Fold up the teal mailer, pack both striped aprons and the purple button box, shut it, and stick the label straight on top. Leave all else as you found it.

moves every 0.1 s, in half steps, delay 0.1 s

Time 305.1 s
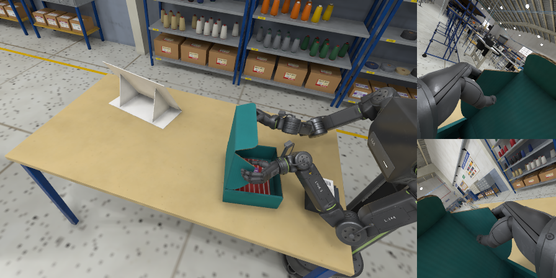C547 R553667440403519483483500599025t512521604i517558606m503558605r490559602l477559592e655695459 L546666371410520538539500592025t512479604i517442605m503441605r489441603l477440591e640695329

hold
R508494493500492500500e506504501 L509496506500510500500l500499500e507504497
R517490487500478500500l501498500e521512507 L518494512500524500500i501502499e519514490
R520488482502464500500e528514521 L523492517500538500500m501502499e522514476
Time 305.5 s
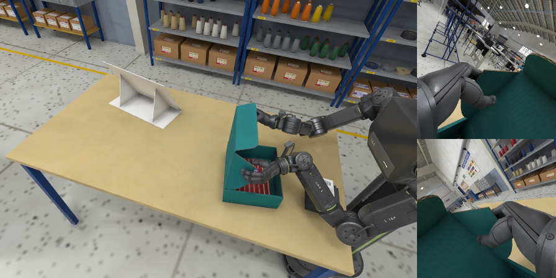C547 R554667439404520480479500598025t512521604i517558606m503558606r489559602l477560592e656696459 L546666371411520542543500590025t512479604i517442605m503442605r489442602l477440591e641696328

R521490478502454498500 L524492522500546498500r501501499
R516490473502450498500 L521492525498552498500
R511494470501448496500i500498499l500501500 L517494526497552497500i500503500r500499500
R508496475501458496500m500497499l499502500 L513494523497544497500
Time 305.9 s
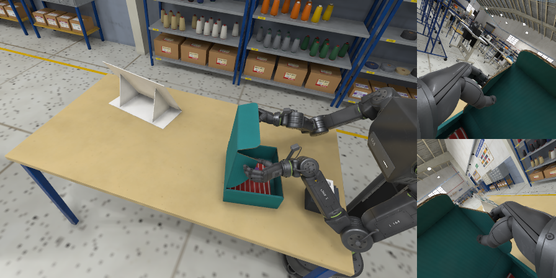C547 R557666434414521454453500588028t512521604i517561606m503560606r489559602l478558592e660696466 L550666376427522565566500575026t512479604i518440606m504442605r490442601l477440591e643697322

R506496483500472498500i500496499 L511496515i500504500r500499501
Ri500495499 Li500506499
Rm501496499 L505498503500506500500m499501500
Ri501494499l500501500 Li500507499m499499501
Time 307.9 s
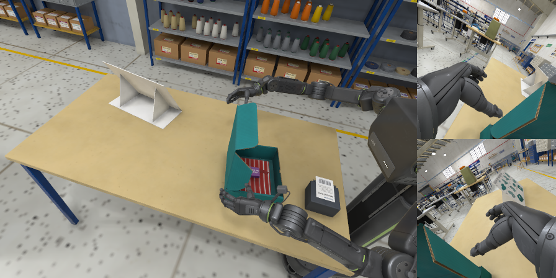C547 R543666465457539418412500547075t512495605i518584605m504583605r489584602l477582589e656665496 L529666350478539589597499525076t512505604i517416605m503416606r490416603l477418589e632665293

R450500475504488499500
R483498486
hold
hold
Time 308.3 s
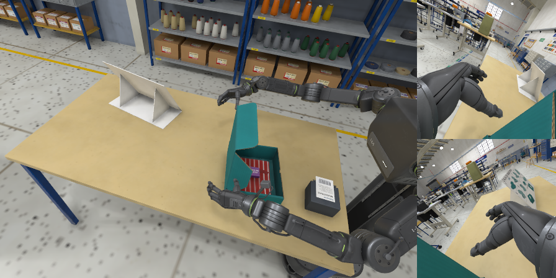C547 R537666462462540417409500542075t512495605i518584605m504583605r489584602l477582589e649663490 L524666354482541590598500520076t512505604i517416605m503416606r490416603l477418589e627664300

L500500502500500500500
hold
hold
hold
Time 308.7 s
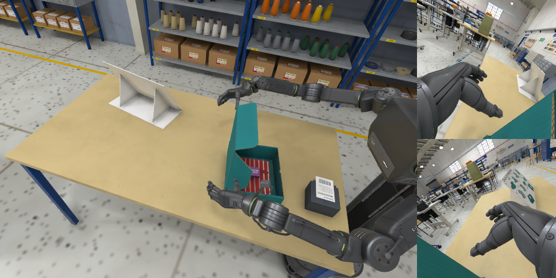C547 R536666462462541417409500542075t512495605i518584605m504583605r489584602l477582589e649663490 L523667354482541590598500520076t512505604i517416605m503416606r490416603l477418589e626664301

hold
hold
R518498482 L516498512500504500500
R534500465 L529500525500508500500
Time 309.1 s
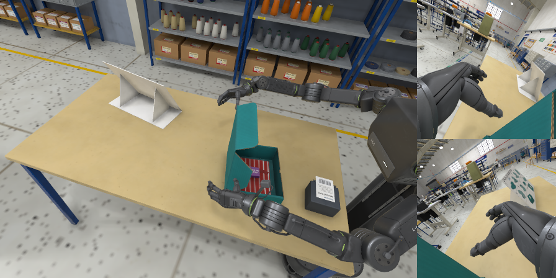C547 R537666462462540417409500542075t512495605i518584605m504583605r489584602l477582589e649663490 L524666354482541590598500519076t512505604i517416605m503416606r490416603l477418589e626664300

R548500449500496500500 L543500536500514500500
R552498442500488500500 L552498542500518500500
R545498434500478500500 L553498549500524500500
R536498430500472500500 L550498554500530500500
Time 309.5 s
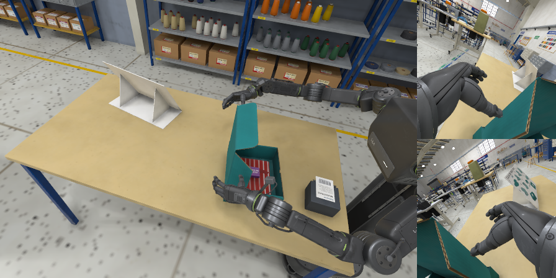C547 R544666452467541415407500537075t512495605i518584605m504583605r489584602l477582589e654665493 L532666361491541591600500509076t512505604i517416605m503416606r490416603l477418589e628665299

R524500428500466500500 L541500562500534500500
R514498425500464500500 L536498569500536500500
R503498423500466500500t502499500 L527498574500534500500t501500500
R496496425500470500500e457496456 L518496574500530500500
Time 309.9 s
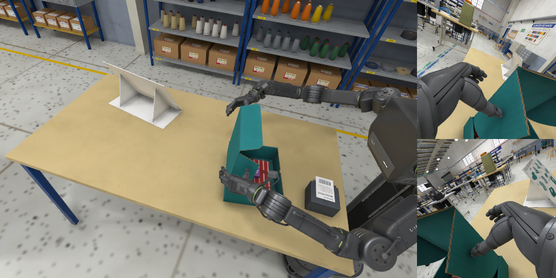C547 R547667442481541411402500521076t510495605i518584605m504583605r489584602l477582589e651667490 L536667370506541591600500493076t511504604i517416605m503416606r490416603l477418589e626667303

R494496443e465494466 L512496556500520500500t503501500
R498498465500490500500t504500500e478494479
hold
R504498493t505500500 Lt504501500
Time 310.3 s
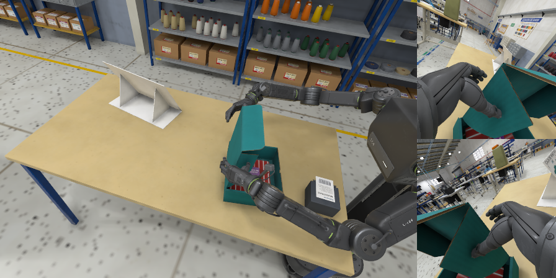C547 R546666435489541409401500512076t510495604i518584605m504583605r489584602l477582589e647666486 L538667377515541590599500484077t510505604i517416605m503416606r490416603l477417589e624666308

Rt506500500 Lt505500500
Lt505500501
Rt503504500i500495500m500497500r500498500l500497501 L502500500t503496501i500504501m500502500r500501500l500503501
R504498499500500500500t501509500i500490500m500491500r500492500l500495502 L504500499500500500500t501490500i500509500m500508499r500507500l500505502
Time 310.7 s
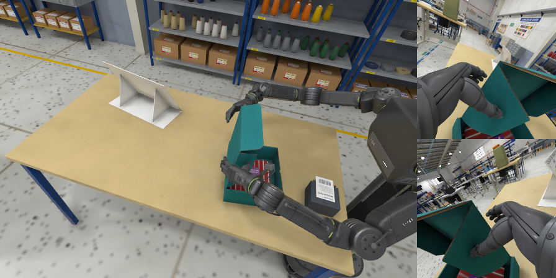C547 R546666435489541409401500512072t512496604i518581605m504582605r489583602l477579590e647666486 L538666377515541590599500484074t512504605i517418606m503418606r490417603l477420590e624666308

R507498497t501512500i500493500m500489500r500489500l500495502 Lt500488500i500512500m500511500r500511500l500505502
R507498497500498500500t501507500i500493500m500495500r500496500l500496501 L509500498t500496500i500499500m501500500r500506500
R507500497i500497500r500495500 L509500498500502500500t500490500i500504500m500503500r500505500l499502500
R509502496500496502500t501508501i500494501m500499500r500497500 L511500498502502502500t501478498i500511499m500507499
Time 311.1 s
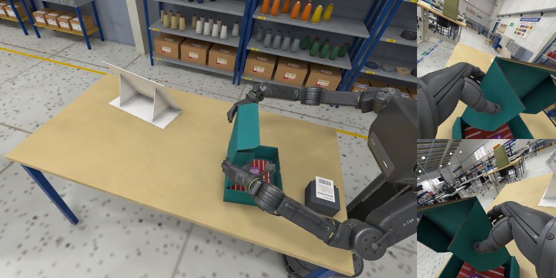C547 R547666435490541409401500511056t512504604i518573605m504574605r489575602l478572593e647666486 L539666377515541590599500483061t513497605i517424606m503423605r490425603l477426592e624666308

R513502495499496504500t500503500i500499500m500498500l500499500 L515500499501504504500t502467494i500520498m500512498
R520502494501494506500t500502500 L521502498501506506500t502470493i500516498m500511499
R524502493502494509500i500501500l499503499 L527502498502506509500t500513501i500496500m500498501l500501500e509508486
R530504492503492513500 L533504497501508513500t500525502i500493500m500494501
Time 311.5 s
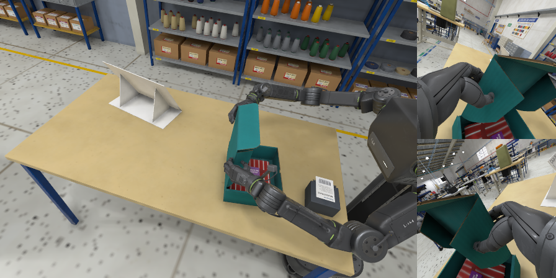C547 R549667434491541409400497508054t511505604i518572605m504572605r489572602l478569593e648667486 L541667377517541590598503481027t513473602i518434605m503433605r490427603l477430593e625668307

R537508492502492517500t502503501 L539508498502508517500t500529502i500491500m500493501l500496499
R545512492503490523500 L546512498503510523500t501519499i500496500m500498500
R552518489504490528500 L554518498504510529500i500500501l499495498
R558522488507490532500l499504499 L559522495503510533500t501494500i500504500
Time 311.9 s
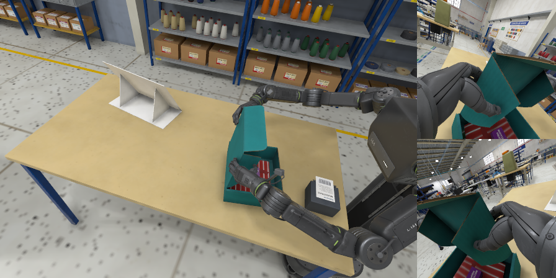C547 R556669433491542410401485503051t513508605i518572605m504572605r489572602l478570593e653671489 L548669376516542589596516476064t512504603i518427606m503427605r490427603l477427592e629672303

R560528487507492534500 L561528493502510535500t501477501i500509500m500504500
R560532487506492536500l500499500 L561532493504508536500t502465497i500515498m500508499r500506500l499503499
R560538487506492536500t501499500l500500499 L561536493504508536500t503464494i500517498m500509499
R556540488506494536500l500500499 L559540495504506536500t502483497i499512499m500505499
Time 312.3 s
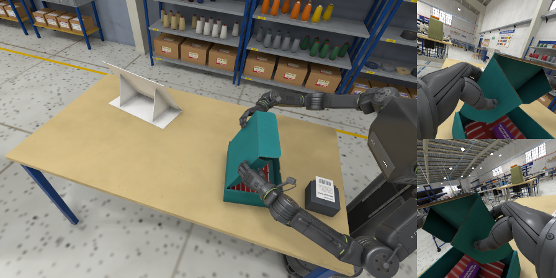C547 R564673432487543411405468498053t512507605i518572605m504572605r489572602l478569593e661679490 L556673376512543589591532473031t512477603i518434605m503432605r490431603l477431592e637680299

R554542489506496536500t501500500l499505498 L555544494504506536500t501494498i499513498m500509499r500507499l500505499
R549546490507498534500t501505500i500497500m500499500r500495500l499500498 L550548495505504534500t501500500i499510499m500508500r500509500l500510500
R544548493505498534500t501508500i500496500m500498500 L544552495505502534500t501502500i500507499m500506500r500499500
R541548493505500534500l499498499 L542554495503502531500t501503501i500504500m500503500r500499500
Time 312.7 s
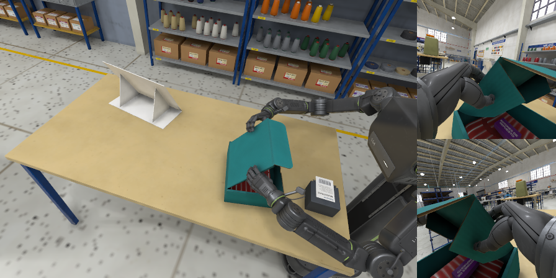C547 R572681430480543412414450495051t511507605i518569605m504571605r489569602l477568592e670688488 L564680375504543590581551472028t512479603i518439605m504438605r490435603l477439592e646688299

R536546494503500531500t502509500i500498500m500498500r500499500l499499500 L538552494504500529500t501502501i500501500m500501500r500500499l501500500
R526534493503500523500i500498500m500498500l500498500 L529540496503500521500t501502501l500499500
Rm500498500 Lt502502500i499500500r500501500l499499500
R507508497t502506500l500498500 Lt502502500m500501500l498499500
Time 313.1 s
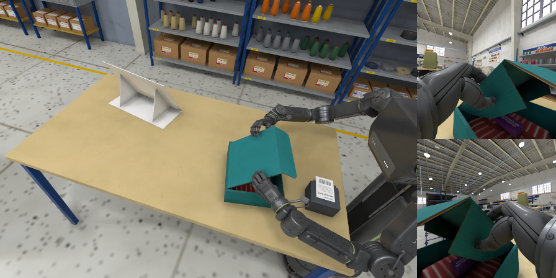C547 R576686430475542413420440494046t511509605i518567605m504569605r490568602l477567592e676695483 L568686374500542591575561472031t511482604i518439605m504437605r490435602l478437592e652695301

Rt502504500l499500500 Lr500499500
Rt502503500i500501500 L502504502t502501501
Rt502502500 Lt502501501i501500500
Rl500499500
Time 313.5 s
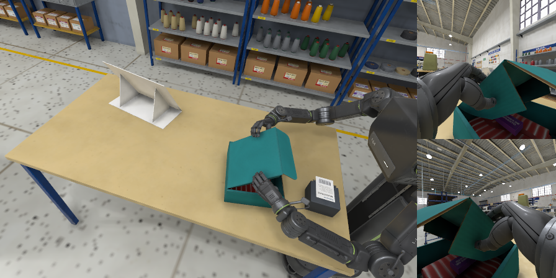C547 R576687430475542413421439494047t511508605i518567605m504569605r490568602l476567592e676695483 L568686374499542591574561473034t511484604i518438605m504436605r490434602l477436592e653695302

R509492516t502501500i500502500m500501500r500501500l501500500 Lt502501500
R525478553t502498500i500505500m500504500r500504500l501503500e525484536
R540464577504502499500t502495500i500508500m500507500r500508500l500510499 Li499500500
R549456576513508495500t502494500i500508500m500508500r500508500l500511499
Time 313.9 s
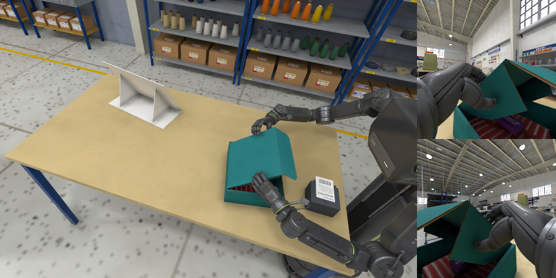C547 R578684435475542413421439494054t511506605i518572606m504572605r489572602l477572592e679694487 L568686374500542591574561472035t512485604i518438605m504436605r490434602l477436592e653695302

R550458552525512489500t502495500
R546460524534518485500
R544464506540520484500t500499500
R542464495543522483500
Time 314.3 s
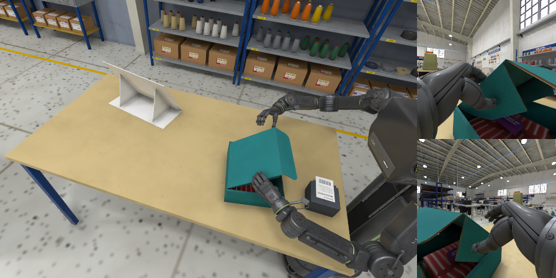C547 R585679442471557423416446491064t513501605i518577606m504578605r489577602l477578591e685680502 L568686374500542591574561472036t512485604i517438605m504436605r490434602l477436592e653695302

R543464491545522483500
R541462491543524483500
R539462492545526483500
R537464492544526485500
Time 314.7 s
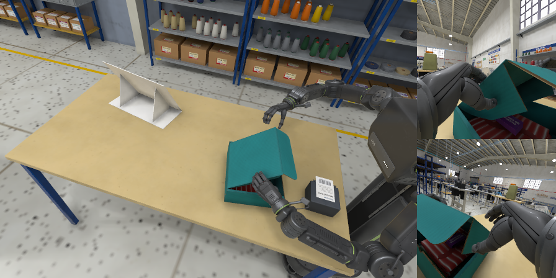C547 R591674441470576443410457489064t513501605i518577605m504578605r490578602l477578591e686667509 L568686374500542591574561472036t512485604i517438605m504436605r490434602l477436592e653695302

R536464494544526485500
R537464492545526483500
R537464492545526483500
R537466490545524481500e425472486
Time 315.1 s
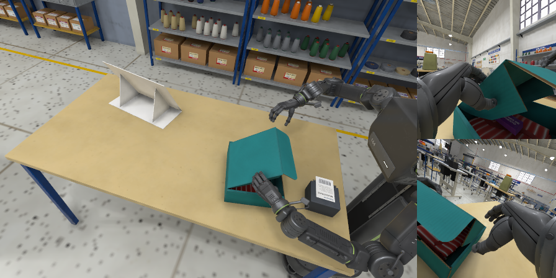C547 R597669440471591470406468494064t513501605i518577605m504578605r490578602l477578591e680665509 L568686374500542591574561472036t512485604i517438605m504436605r490434602l477436592e653695302

R536466485545522483500e420438492
R531472482540518484500e426392502
R525476481534516487500e437350507
R513484470527514490500e435328496
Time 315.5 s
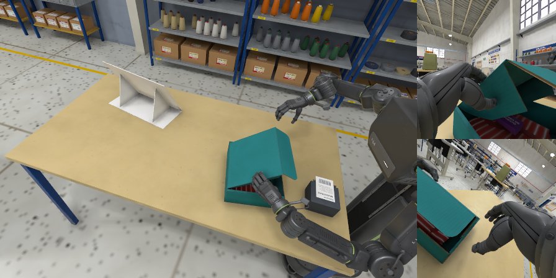C547 R601666438476596490403475497064t513501605i518577605m504578605r490578602l477578591e668652508 L568686374500542591574561472036t512485604i517438605m504436605r490434602l477436592e653695302

R498490444520512492500e419330466
R481498412513508495500e400346435
R466504384e385368401
R458508368e384386376
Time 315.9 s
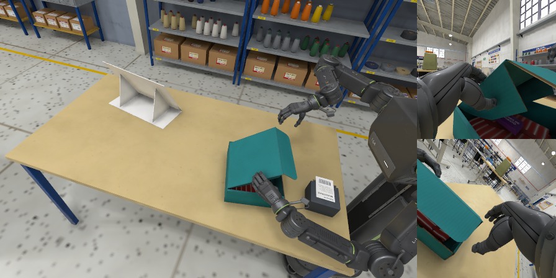C547 R600665427479598499402479500064t513501605i518577605m504578605r490578602l477578591e654628500 L568686374500542591574561472036t512485604i517438605m504436605r490434602l477436592e653695302

R453510359e392396357
R461510379e418418371
R475506419e450446409
R491502459500500500500e477476454
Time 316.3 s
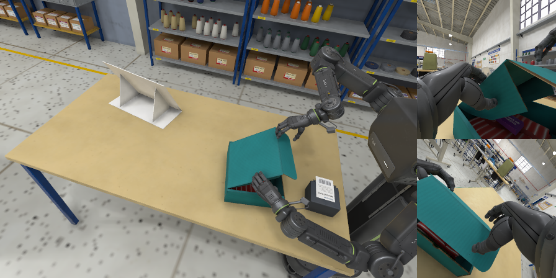C547 R593667407479598501402479500064t513501605i518577605m504578605r490578602l477578591e641614481 L568687374500542591575561472036t512485604i517438605m504436605r490434602l477436592e653695302

Re492492482
hold
hold
hold
